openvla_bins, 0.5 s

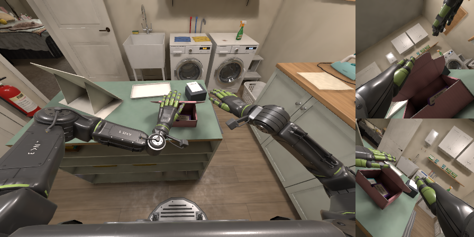R 188 -27 540, -16 32 93, -26 -92 27, 29, tips 55 104 75, 27 143 97, 5 153 102, -17 144 97, -40 123 85. L -14 -26 604, 19 -12 98, -16 98 15, 30, tips 56 -104 75, 27 -144 96, 4 -153 102, -18 -145 97, -40 -124 84. Base. Head -1 49. Camera 1411, 0 -66 -75

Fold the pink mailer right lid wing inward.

131 134 130 126 122 117 79 128 128 128 128 128 128 128 128 128 128 128 128 128 128 128 128 128 128 128 128 128 80 128 128 128 128 128 128 128 128 128 128 128 128 128 128 127 128 128 128 128 128
